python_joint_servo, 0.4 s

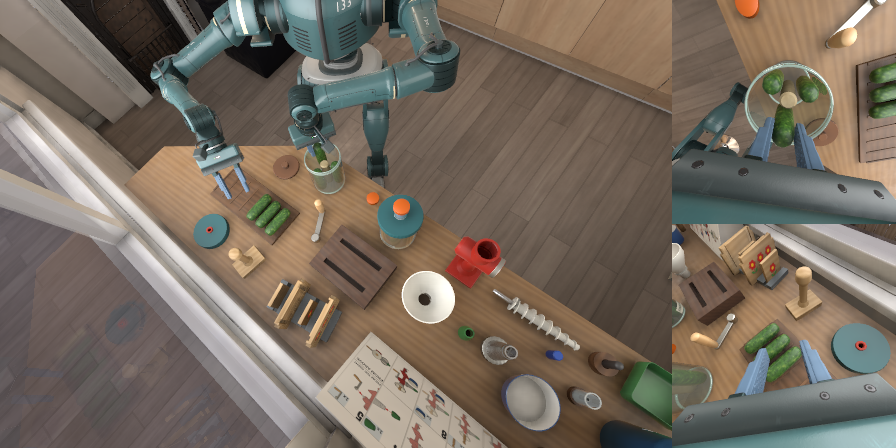R joints 56 62 -51 113 -117 63 23, 544 -243 143, 64 28 -72, 41 -91 1, 44. L joints 101 13 -94 92 -75 88 103, 412 -17 146, -8 -2 -100, 41 -91 -1, 28. Torso joints 407. Base. Camera 906 170 885, -33 -15 -93, -7 99 -14
right.servo_j([0.981, 1.077, -0.885, 1.979, -2.046, 1.094, 0.395])
right.gripper.move(0.044)
left.servo_j([1.755, 0.224, -1.633, 1.605, -1.304, 1.537, 1.792])
left.gripper.move(0.028)
torso.move(0.407)
base.move(0.000, 0.000, 0.000)

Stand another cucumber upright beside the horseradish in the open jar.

left.servo_j([1.682, 0.223, -1.689, 1.619, -1.379, 1.464, 1.797])
left.gripper.move(0.025)
